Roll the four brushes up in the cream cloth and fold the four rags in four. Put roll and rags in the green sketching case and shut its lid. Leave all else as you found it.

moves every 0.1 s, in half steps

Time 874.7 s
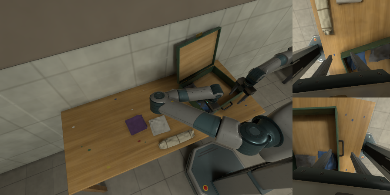C558 R662751403493600498536501407080e742681441 L599750377506600502465500594078e513677355

R535498474498504499500
L504502497500500500503
L502500496500500500500
hold
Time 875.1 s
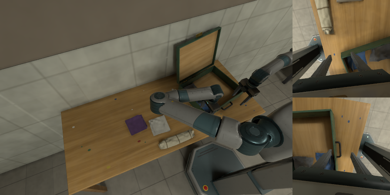C558 R665751401493600498535500406080e745682439 L600751377506600502465500594081e514677355

hold
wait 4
R499500497 L498498499
hold
L499500497
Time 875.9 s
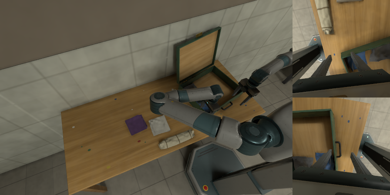C558 R665752401494600498535500406080e745682440 L600751377506600502465500594081e514677355

L499500497
hold
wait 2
B500502500
B498509500
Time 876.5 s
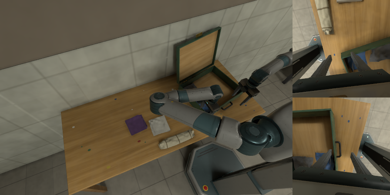C558 R664752401493600498535500406080e745682439 L599751376506600502465500594081e513678355

B497519500
B495529499
B494539499
R494496494 B492547500
